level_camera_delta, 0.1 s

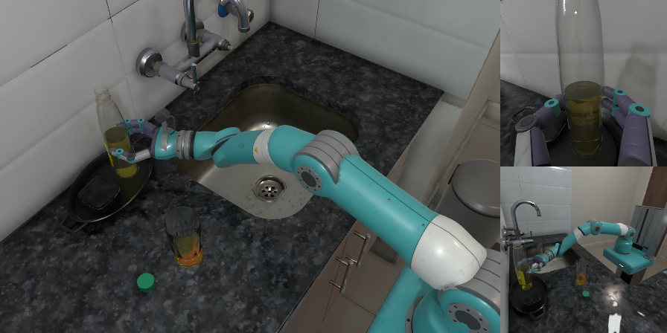R -274 722 670, -99 0 10, 10 1 99, 48, tips 0 -32 122, 10 31 123, -10 31 123. Camera 1685, 0 77 64, 100 1 0

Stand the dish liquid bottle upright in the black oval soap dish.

R500501500500500500507t500494500i500506500m500506500
